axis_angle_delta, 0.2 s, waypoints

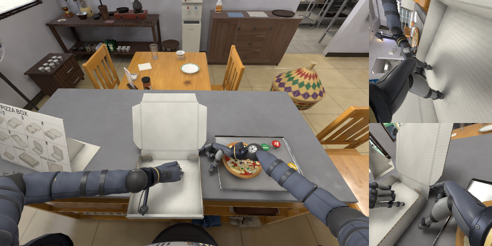R 449 -79 24, -40 72 -57, 90 43 -9, 66, tips 15 -12 123, 27 94 127, 7 44 74, -10 40 66, -21 39 59. L 385 65 21, 54 2 -84, -6 100 -1, 52, tips 22 0 126, 22 -90 128, 6 -43 74, -10 -40 66, -21 -39 59. Base. Camera 125 3 680, 64 2 -77, 4 -100 0

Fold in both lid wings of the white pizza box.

right position: 0.0 0.1 0.0; rotation: 0.96 0.04 0.26 0.9; gripper: 6.6; thumb: 0.0 0.0 0.0; index: -0.1 0.1 0.0; middle: 0.0 0.0 0.0; ring: 0.0 0.0 0.0; little: 0.0 0.0 0.0
left position: 0.2 0.2 -1.2; rotation: -0.87 0.48 -0.13 0.9; gripper: 3.7; thumb: 0.2 -0.6 0.1; index: -0.3 -0.4 -0.1; middle: 0.0 0.0 0.0; ring: 0.0 0.0 0.0; little: 0.0 0.0 0.0
base: 0.0 0.0 0.0
